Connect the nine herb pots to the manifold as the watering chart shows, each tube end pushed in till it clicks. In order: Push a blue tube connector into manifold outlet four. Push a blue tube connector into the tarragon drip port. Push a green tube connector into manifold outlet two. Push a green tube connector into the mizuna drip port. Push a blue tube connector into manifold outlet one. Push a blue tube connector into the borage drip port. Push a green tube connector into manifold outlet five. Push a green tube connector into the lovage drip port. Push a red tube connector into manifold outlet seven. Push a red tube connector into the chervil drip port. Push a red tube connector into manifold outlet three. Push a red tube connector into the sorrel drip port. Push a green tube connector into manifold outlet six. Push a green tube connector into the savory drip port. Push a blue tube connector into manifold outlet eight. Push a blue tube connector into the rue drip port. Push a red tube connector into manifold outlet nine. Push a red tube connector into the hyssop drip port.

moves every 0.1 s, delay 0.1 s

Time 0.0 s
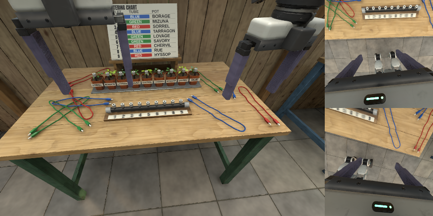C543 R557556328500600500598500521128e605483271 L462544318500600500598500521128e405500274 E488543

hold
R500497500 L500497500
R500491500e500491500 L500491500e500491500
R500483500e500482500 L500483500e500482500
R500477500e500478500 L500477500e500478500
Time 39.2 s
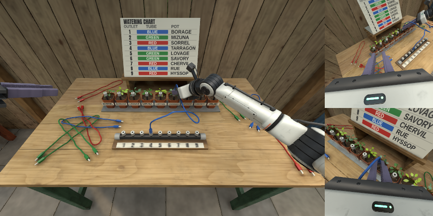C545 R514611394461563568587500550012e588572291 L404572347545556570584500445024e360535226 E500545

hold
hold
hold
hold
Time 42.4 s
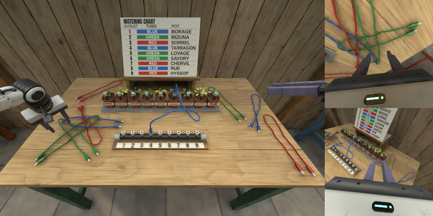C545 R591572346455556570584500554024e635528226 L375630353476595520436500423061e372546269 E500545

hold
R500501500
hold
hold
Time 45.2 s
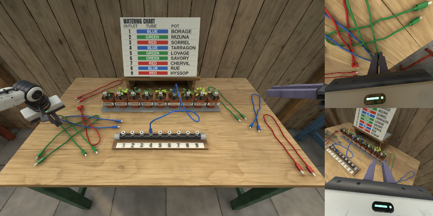C545 R591572346455556570584500554024e635528226 L364633362475594522433500426004e376548275 E500545

L472481525504500505500
L474476523506500506500
L477470521507501507500
L481465518508501508500
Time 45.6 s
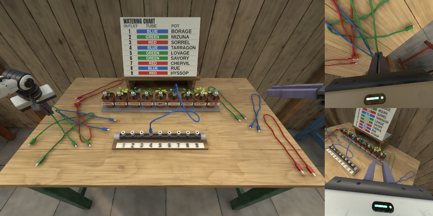C545 R591573346455556570584500554024e635528226 L352622372468590530432500426004e379546279 E500545

L485462516508501509500
L489460513508501509500
L493458511509501509500e491485490
L495457509509502509500e491486491
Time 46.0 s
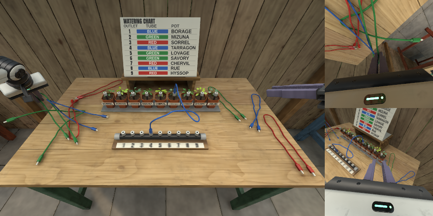C545 R591573346455556570584500554024e635528226 L347603378456579543431500428004e376541276 E500545

L497457507508502508500e492488491
L500458505507501507500e492487491
L502457503507501507500e494488493
L504457501505500506500e496491494
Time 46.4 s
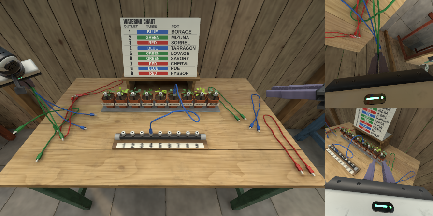C545 R591573346455556570584500554024e635528226 L347583380448568552429500429004e373535271 E500545

L507458499505500505500e496491493
L509460497504500504500
L510460496503500503500
L512461496503500503500
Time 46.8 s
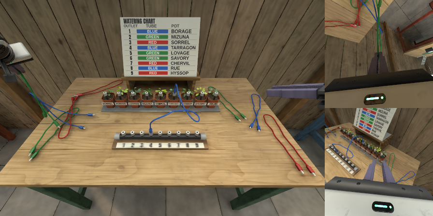C545 R591572346455556570584500554024e635528226 L351565379445562556429500429004e371531269 E500545

L513461495503500503500
L513462494502500503500
L512466494502500502500
L509473496
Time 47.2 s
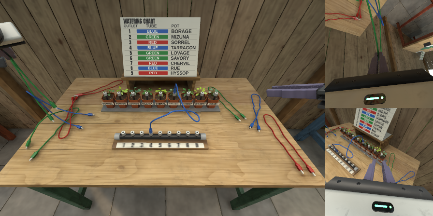C545 R591572346455556570584500554024e635528226 L356551377443558558429500430004e371527268 E500545

L506481498501500501500
L504489499
L502495500
L501498500
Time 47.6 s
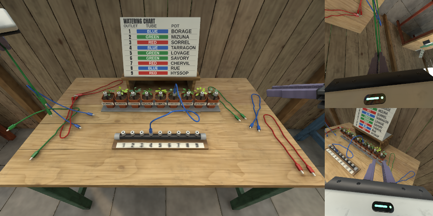C545 R591572346455556570584500554024e635528226 L358546376442557558429500430004e372526268 E500545

hold
hold
hold
hold
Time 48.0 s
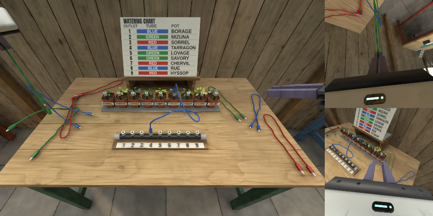C545 R591572346455556570584500554024e635528226 L358545376442557558429500430004e372526268 E500545

hold
hold
hold
hold
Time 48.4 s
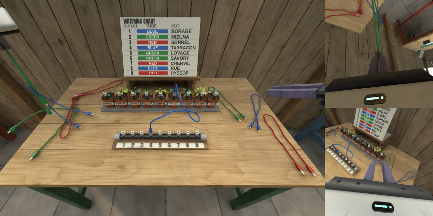C545 R591572346455556570584500554024e635528226 L358546376442557558429500430004e372526268 E500545

hold
hold
hold
hold
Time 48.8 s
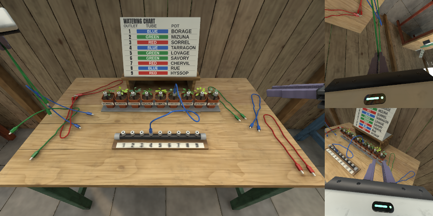C545 R591572346455556570584500554024e635528226 L358546376442557558429500430004e372526268 E500545

hold
hold
hold
hold
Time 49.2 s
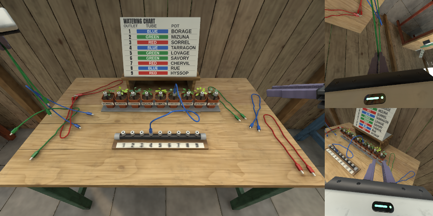C545 R591572346455556570584500554024e635528226 L358546376442557558429500430004e372526268 E500545

hold
hold
hold
hold
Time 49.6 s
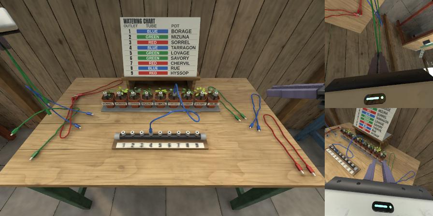C545 R591572346455556570584500554024e635528226 L358546376442557558429500430004e372526268 E500545

hold
hold
hold
hold
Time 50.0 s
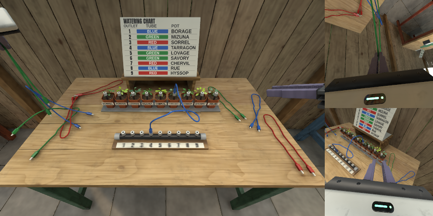C545 R591572346455556570584500554024e635528226 L358546376442557558429500430004e372526268 E500545

L504498499
L509497497
L518494495499500500500
L525491494498500499500e505492506
